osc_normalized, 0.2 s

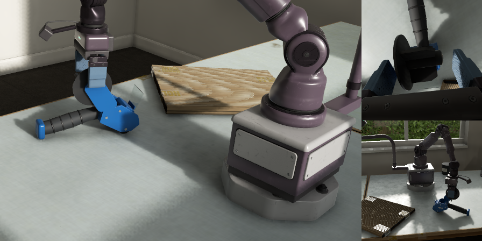R 451 136 889, 0 0 -100, 91 -42 0, 94. Camera -472 967 1346, 56 -72 -41, -76 -65 10

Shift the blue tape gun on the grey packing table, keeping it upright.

[-0.003, 0.004, -0.076, 0.000, 0.000, 0.000, -1.00]
